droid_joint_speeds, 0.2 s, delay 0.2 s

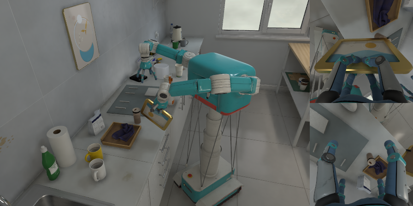R joints 85 81 -57 113 110 -103 20, 391 -322 1170, 0 0 -100, 82 57 0, 126, tips 0 -73 123, 73 0 123, 0 72 123, -73 0 123. L joints 110 35 -103 79 -36 53 21, 489 -16 1094, -9 -49 -87, 92 -38 12, 9, tips 0 12 121, 12 0 121, 0 -11 122, -10 0 121. Torso joints 497. Base. Camera 1083 966 1852, -43 -74 -53, -85 53 -5

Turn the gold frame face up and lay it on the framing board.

[0.00, 0.00, 0.00, 0.00, 0.00, 0.00, 0.00, 0.00, 0.000, 0.000, 0.000, 0.000, 0.000, 0.000, 0.000, 0.000, 0.000, 0.000, 0.000, 0.000, -0.21, 0.03, 0.39, -0.06, -0.39, 0.22, -1.68, 1.00, 0.000, 0.000, 0.000, 0.002, 0.000, 0.005, 0.000, 0.000, 0.000, 0.000, 0.000, 0.000, 0.001, 0.000, 0.000, 0.00]
